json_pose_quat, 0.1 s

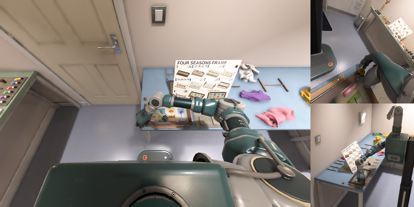R 321 67 832, 1 0 -100, -55 84 -1, 28, tips 17 26 124, 24 69 125, 6 69 125, -10 40 66, -21 39 59. Base. Head 0 62. Camera 117 -3 1495, 47 0 -88, 0 -100 0
{"arm": {"position": [0.321, 0.067, 0.832], "rotation": [0.006, -0.286, 0.958, -0.002], "gripper": 0.028, "thumb": [0.017, 0.026, 0.124], "index": [0.024, 0.069, 0.125], "middle": [0.006, 0.069, 0.125], "ring": [-0.010, 0.040, 0.066], "little": [-0.021, 0.039, 0.059]}, "base": [0.000, 0.000, 0.000], "head": [0.001, 1.081]}

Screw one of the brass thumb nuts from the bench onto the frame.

{"arm": {"position": [0.323, 0.067, 0.830], "rotation": [0.006, -0.502, 0.865, 0.000], "gripper": 0.029, "thumb": [0.016, 0.025, 0.124], "index": [0.023, 0.069, 0.125]}}
